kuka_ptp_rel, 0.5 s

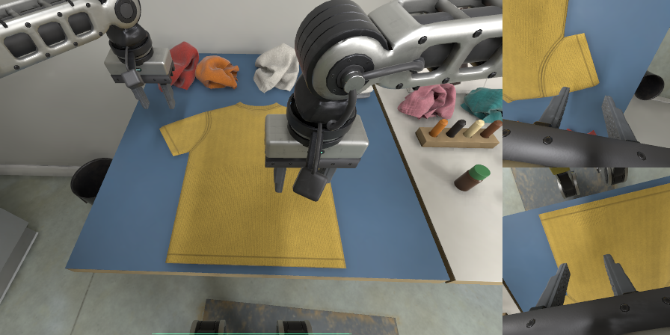R joints 94 31 -95 127 -89 86 -84, 307 -73 216, 0 -1 -100, 1 100 -1, 51. L joints 79 35 -83 75 79 -85 39, 553 212 164, 8 0 -100, 1 100 0, 49. Torso joints 435. Base. Head 0 55. Camera 112 0 537, 57 0 -82, 0 -100 0

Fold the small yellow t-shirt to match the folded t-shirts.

R: PTP_REL {A1 -3.19, A2 -19.23, A3 -0.71, A4 -9.15, A5 -2.87, A6 -1.03, A7 10.34}
R: GRIP(46.5)
L: PTP_REL {A1 -0.90, A2 -0.96, A3 -0.15, A4 -2.03, A5 -0.76, A6 1.50, A7 -1.41}
L: GRIP(44.9)
